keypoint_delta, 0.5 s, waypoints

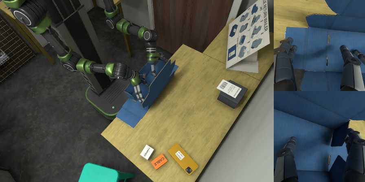R -90 1046 591, 46 74 -49, -31 -39 -87, 126, tips 0 -71 147, 12 75 146, -12 74 147. L 16 1039 752, 40 87 -29, -59 0 -81, 120, tips 0 66 149, 12 -74 147, -12 -68 149. Base. Camera 1913, -12 86 50, 99 14 0

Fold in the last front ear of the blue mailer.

R500510501496503497497498498t500493497i500495502m500500499 L469451607476512509484513519t500508497m500494498 B500500500
